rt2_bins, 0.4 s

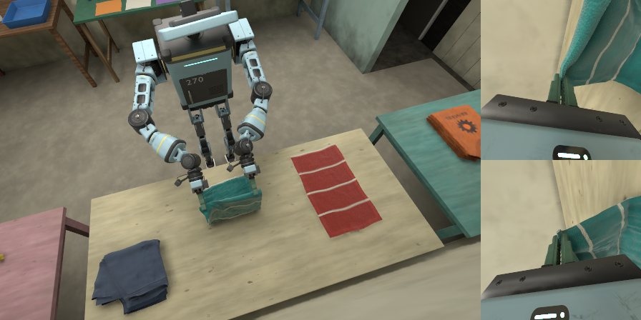R 768 -181 1041, 88 -2 -48, -48 1 -88, 4. L 776 55 1045, 88 -3 -47, -47 3 -88, 4. Base. Camera 1137 -94 2000, -49 12 -86, 31 95 -4

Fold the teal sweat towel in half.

0 116 128 105 128 137 131 255 113 128 105 128 137 131 255 128 128 128
